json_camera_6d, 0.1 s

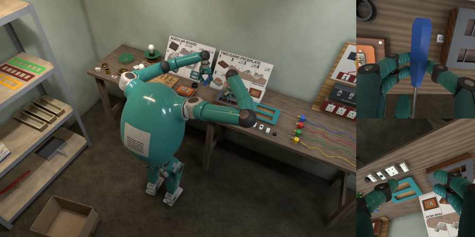R 347 -116 1597, 20 52 83, -63 -58 52, 50, tips 0 -34 146, 12 33 147, -12 33 146. L 206 -275 1894, 11 65 75, 89 27 -36, 16, tips 0 21 145, 12 -13 147, -12 -13 146. Base. Camera 2171, 0 -68 -73
{"right": {"position": [0.347, -0.116, 1.597], "rotation": [-0.749, 0.627, -0.212, -0.631, -0.578, 0.517], "gripper": 0.050, "thumb": [0.000, -0.034, 0.146], "index": [0.012, 0.033, 0.147], "middle": [-0.012, 0.033, 0.146]}, "left": {"position": [0.206, -0.275, 1.894], "rotation": [0.436, -0.710, 0.553, 0.893, 0.267, -0.362], "gripper": 0.016, "thumb": [0.000, 0.021, 0.145], "index": [0.012, -0.013, 0.147], "middle": [-0.012, -0.013, 0.146]}, "base": [0.000, 0.000, 0.000]}

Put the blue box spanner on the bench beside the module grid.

{"right": {"position": [0.346, -0.116, 1.597], "rotation": [-0.749, 0.628, -0.212, -0.631, -0.579, 0.516], "gripper": 0.050, "thumb": [0.000, -0.034, 0.146], "index": [0.012, 0.033, 0.147], "middle": [-0.012, 0.034, 0.146]}, "left": {"position": [0.218, -0.237, 1.932], "rotation": [0.369, -0.710, 0.601, 0.928, 0.249, -0.275], "gripper": 0.002, "thumb": [0.000, 0.000, 0.136], "index": [0.012, 0.005, 0.139], "middle": [-0.012, 0.003, 0.140]}, "base": [0.000, 0.000, 0.000]}
